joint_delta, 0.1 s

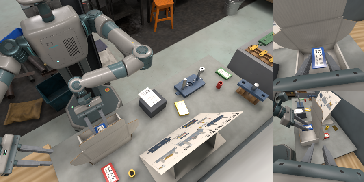R joints 68 44 -33 91 -87 93 -27, 692 -250 212, 25 62 -74, 93 -37 0, 36. L joints 90 14 -89 112 -133 96 95, 661 -24 115, 68 0 -73, 0 -100 0, 56. Torso joints 645. Base. Camera 1036 -3 905, -51 25 -82, 51 86 -5

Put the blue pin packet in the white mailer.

L469500476494459483508491 B500500500
